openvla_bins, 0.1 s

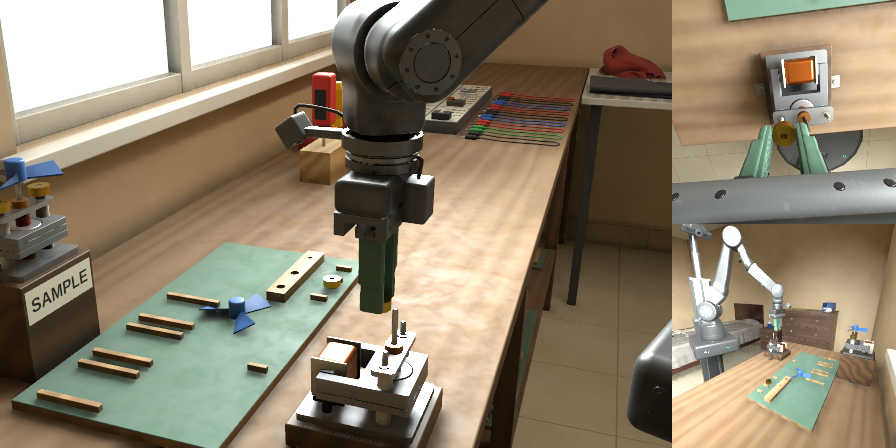R 39 63 680, -1 94 35, 36 -33 87, 24. Base. Camera 466, 0 -94 -35

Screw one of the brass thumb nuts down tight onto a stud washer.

129 134 129 128 128 128 0 128 128 128
